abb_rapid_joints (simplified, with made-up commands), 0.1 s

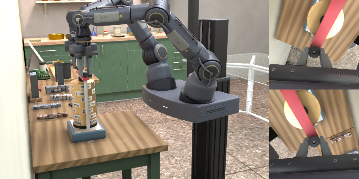R joints -11 27 1 82 -21 75 -39, 503 -185 309, 0 0 -100, 84 -55 0, 29. L joints -23 51 19 58 -31 86 -40, 535 -32 309, 0 0 -100, -99 -13 0, 28. Torso joints 529. Base. Camera 1042 1254 589, -49 -84 -25, -86 51 -2
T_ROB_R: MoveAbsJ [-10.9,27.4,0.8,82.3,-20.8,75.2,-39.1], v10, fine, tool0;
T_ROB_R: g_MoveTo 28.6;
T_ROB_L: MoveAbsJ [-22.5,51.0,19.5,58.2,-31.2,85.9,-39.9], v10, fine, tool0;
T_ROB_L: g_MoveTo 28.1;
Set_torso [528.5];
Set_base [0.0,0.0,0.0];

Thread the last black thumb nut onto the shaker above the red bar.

T_ROB_R: MoveAbsJ [-14.7,27.5,-4.9,82.4,-18.3,74.4,-11.5], v300, fine, tool0;
T_ROB_R: g_MoveTo 19.2;
T_ROB_L: MoveAbsJ [-20.2,51.8,24.6,58.7,-35.0,86.8,-67.4], v300, fine, tool0;
T_ROB_L: g_MoveTo 19.4;
